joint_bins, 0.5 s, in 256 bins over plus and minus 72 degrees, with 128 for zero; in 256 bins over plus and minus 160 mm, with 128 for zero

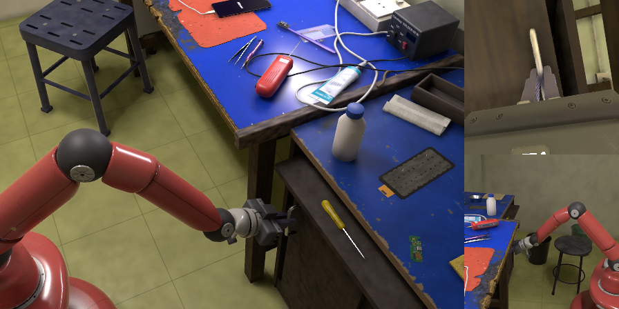R joints 83 41 -3 101 139 30 -151, 181 -693 493, 37 -80 -47, 91 42 0, 10. Torso joints 151. Camera -529 -531 1524, 67 -2 -74, -3 -100 0

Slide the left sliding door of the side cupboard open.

137 132 130 121 112 128 139 0 128
